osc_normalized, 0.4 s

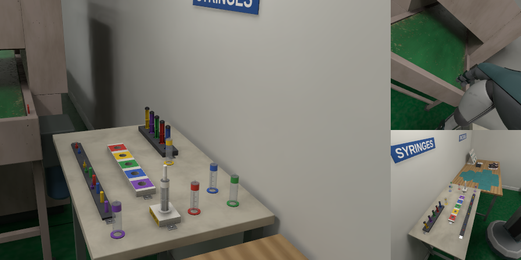R 459 304 322, 0 1 -100, 82 57 0, 96, tips 15 -12 123, 21 106 124, 4 106 125. Base. Camera -313 -1031 597, 85 40 -34, 43 -90 3

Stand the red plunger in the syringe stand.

[0.004, -0.007, -0.001, 0.000, 0.000, 0.000, -1.00, 0.000, 0.000, 0.000, 0.000, 0.000, 0.000, 0.000, 0.000, 0.000, 0.590, -0.043, -0.240]
